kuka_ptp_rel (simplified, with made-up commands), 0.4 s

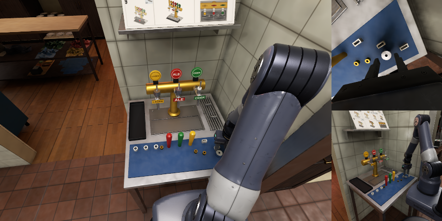R joints 33 37 112 0 31 -16, 349 -185 70, 0 0 -100, -29 -96 0, 43. Torso joints 511. Base. Head -8 47. Camera 19 142 756, 67 -9 -74, -13 -99 0

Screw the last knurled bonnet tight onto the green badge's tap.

PTP_REL {A1 0.24, A2 0.93, A3 0.14, A4 0.21, A5 -1.05, A6 -0.59}
